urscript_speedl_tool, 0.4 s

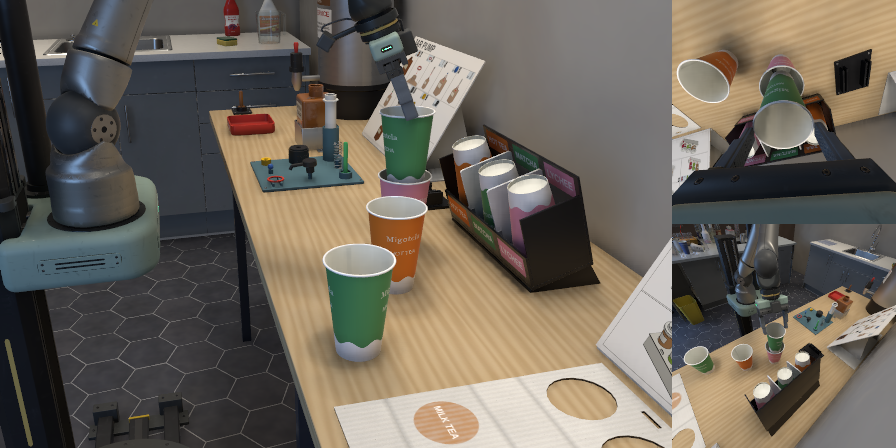R 117 248 1084, 38 93 0, 1 0 100, 81. Camera 502, 0 39 92, 100 0 0

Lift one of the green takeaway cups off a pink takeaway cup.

speedl(in_tool([-0.069, -0.171, -0.087, 0.10, 0.01, 0.25]), a=5)
rq_move(68)
